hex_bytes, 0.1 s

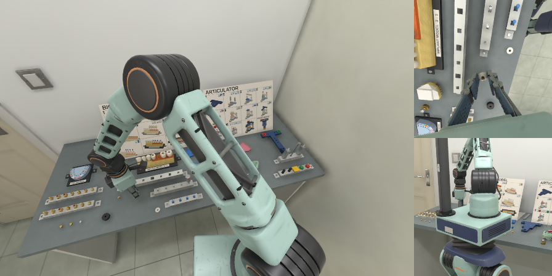R -306 672 295, 0 100 0, 61 0 -79, 25. Base. Camera 741, 0 74 67, 100 0 0

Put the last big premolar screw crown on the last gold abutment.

8CC7597B57FD804864FFF800800800
